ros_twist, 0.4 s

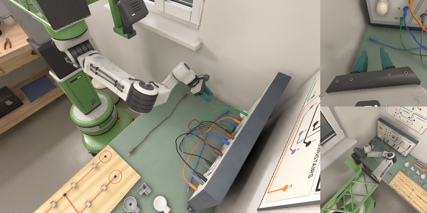R 822 381 978, 71 28 -64, 37 -93 1, 38. Base. Camera 994 -226 1691, -39 43 -81, 76 65 -2

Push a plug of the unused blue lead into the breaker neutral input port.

twist: {linear: {x: 0.156, y: 0.077, z: -0.137}, angular: {x: 0.00, y: 0.00, z: 0.32}}
gripper: {position: 0.038}
cmd_vel: {linear: {x: 0.000, y: 0.000}, angular: {z: 0.000}}
